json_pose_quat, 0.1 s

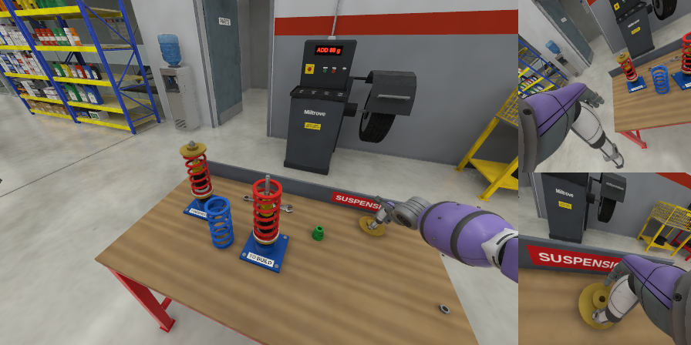R 646 -437 40, 20 21 -96, 73 -68 0, 34, tips 15 13 124, 15 81 125, 6 43 74, -10 40 67. L 348 425 425, 0 0 -100, -100 0 0, 96, tips 15 12 123, 21 -106 124, 4 -106 125, -13 -107 122. Base. Head 0 36. Camera 176 0 603, 81 0 -58, 0 -100 0
{"right": {"position": [0.646, -0.437, 0.040], "rotation": [0.059, -0.907, -0.394, -0.135], "gripper": 0.034, "thumb": [0.015, 0.013, 0.124], "index": [0.015, 0.081, 0.125], "middle": [0.006, 0.043, 0.074], "ring": [-0.010, 0.040, 0.067]}, "left": {"position": [0.348, 0.425, 0.425], "rotation": [0.000, -0.707, 0.707, 0.000], "gripper": 0.096, "thumb": [0.015, 0.012, 0.123], "index": [0.021, -0.106, 0.124], "middle": [0.004, -0.106, 0.125], "ring": [-0.013, -0.107, 0.122]}, "base": [0.000, 0.000, 0.000], "head": [0.001, 0.621]}

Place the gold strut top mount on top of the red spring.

{"right": {"position": [0.646, -0.436, 0.033], "gripper": 0.035, "thumb": [0.015, 0.012, 0.124], "middle": [0.005, 0.043, 0.074]}, "head": [0.002, 0.621]}
